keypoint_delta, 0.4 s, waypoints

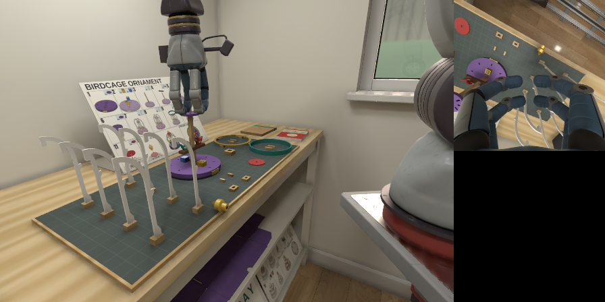R -71 94 515, 4 100 0, -8 0 -100, 15, tips 18 -17 130, 18 14 130, -18 14 130, -18 -14 130. Base. Camera 1105, -1 33 95, 100 2 0

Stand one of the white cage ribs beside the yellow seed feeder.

R508509463474499496520499521t500502501i500501500m500500500r500500500 B500500500
